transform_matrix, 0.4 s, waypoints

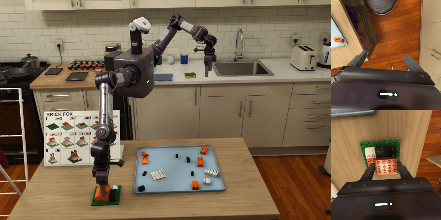R 198 -783 59, 0 -1 -100, 36 -93 0, 64. L 498 118 355, 0 0 -100, 0 100 0, 110. Base. Camera 812 -1708 993, -29 85 -44, 95 31 -2
right matrix: 0.933 0.360 -0.002 0.198 0.360 -0.933 -0.006 -0.783 -0.004 0.005 -1.000 0.059; gripper: 0.064
left matrix: -1.000 0.000 -0.002 0.498 0.000 1.000 0.001 0.118 0.002 0.001 -1.000 0.355; gripper: 0.110
base: 0.000 0.000 0.000

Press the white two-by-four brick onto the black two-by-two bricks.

right matrix: 0.903 0.429 -0.003 0.214 0.429 -0.903 -0.003 -0.770 -0.004 0.002 -1.000 0.091; gripper: 0.070
